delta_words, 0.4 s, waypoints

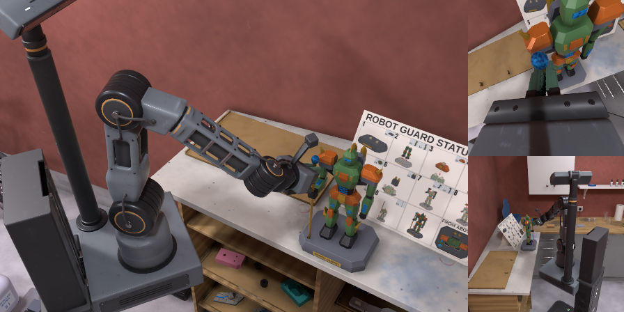R 161 833 921, 66 48 58, 66 0 -75, 6. Base. Camera 1121, -2 64 77, 100 4 0

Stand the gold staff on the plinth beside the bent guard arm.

R down 6 tipaway 0 close 6 B500500500
